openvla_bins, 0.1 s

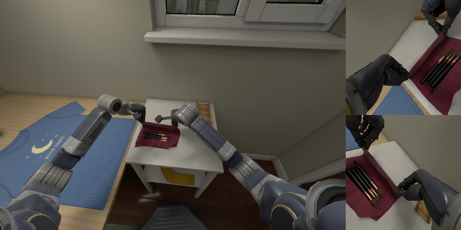R 15 54 688, 0 67 75, -17 -73 66, 0, tips 19 41 125, 27 51 126, 7 47 125, -10 43 56, -22 42 51. L -174 30 710, 0 67 74, -50 64 -58, 0, tips 15 -42 125, 23 -52 126, 5 -49 126, -13 -47 122, -28 -49 109. Base. Camera 1423, 0 -67 -75

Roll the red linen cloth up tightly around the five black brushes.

130 124 138 128 128 128 0 128 128 128 128 128 128 128 128 128 128 128 128 128 128 128 130 125 139 128 128 128 0 128 128 128 128 128 128 128 128 128 128 128 128 128 128 128 128 128 128
